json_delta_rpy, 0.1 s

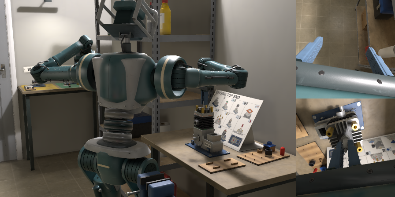R 495 -172 254, 1 -1 -100, 56 83 0, 11. L 339 530 422, 46 49 -74, 72 -69 0, 95. Base. Camera -1178 -864 612, 83 52 -18, 53 -85 -1

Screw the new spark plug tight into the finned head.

{"right": {"rotation": {"roll": 0.1, "pitch": 0.0, "yaw": -12.5}, "grip": 0.07}}
